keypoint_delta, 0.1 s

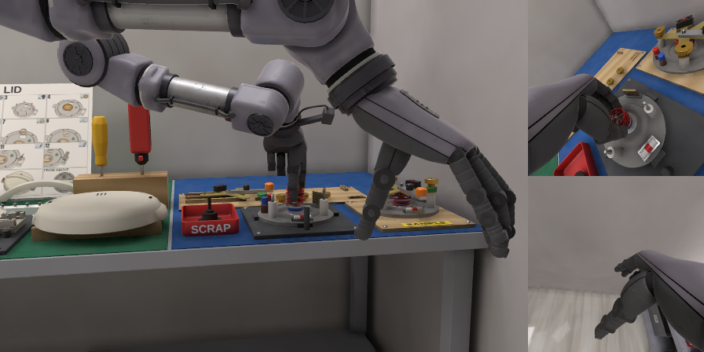R 151 140 492, 0 100 0, 95 0 -30, 96, tips 15 -12 123, 26 105 124, 5 106 125, -16 106 122, -40 102 103. L 56 203 1006, 0 100 0, -16 0 -99, 29, tips 15 -24 124, 22 -68 125, 5 -67 125, -12 -42 56, -28 -40 51. Base. Camera 253, 0 17 99, 100 1 0

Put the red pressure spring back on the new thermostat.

R500500500 L500504500499501516501501485t501488498i500506499m500504499r500500500l500500500
